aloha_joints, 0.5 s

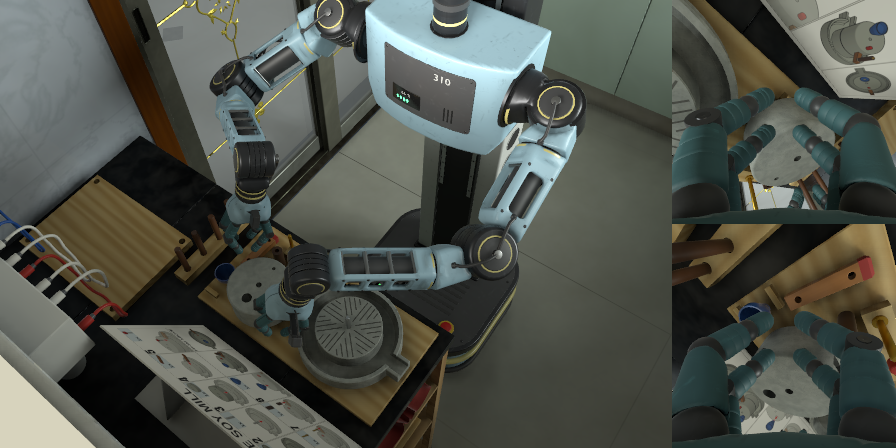R joints 49 41 -50 114 -133 104 85, 493 -190 905, 29 -9 -95, -79 53 -29, 16, tips 19 -16 131, 19 16 131, -19 16 131, -19 -16 131. L joints 63 8 -54 67 -123 83 -1, 596 -15 909, 20 -32 -92, 65 -66 37, 15, tips 19 16 131, 19 -16 131, -19 -15 131, -19 16 131. Torso joints 670. Base. Camera 891 457 1996, -41 -39 -83, -61 79 -8
[1.103, 0.142, -0.937, 1.177, -2.154, 1.457, -0.009, 0.14, 0.019, 0.016, 0.131, 0.019, -0.016, 0.131, -0.019, -0.015, 0.131, -0.019, 0.016, 0.131, 0.853, 0.721, -0.880, 1.986, -2.313, 1.812, 1.492, 0.14, 0.019, -0.016, 0.131, 0.019, 0.016, 0.131, -0.019, 0.016, 0.131, -0.019, -0.016, 0.131, 0.670, 0.000, 0.000, 0.000]

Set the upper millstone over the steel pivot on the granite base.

[1.158, 0.038, -0.967, 1.045, -2.223, 1.497, 0.201, 0.14, 0.019, 0.016, 0.131, 0.019, -0.016, 0.131, -0.019, -0.016, 0.131, -0.019, 0.016, 0.131, 0.853, 0.722, -0.880, 1.986, -2.312, 1.811, 1.491, 0.14, 0.019, -0.015, 0.131, 0.019, 0.016, 0.131, -0.019, 0.016, 0.131, -0.019, -0.016, 0.131, 0.670, 0.000, 0.000, 0.000]
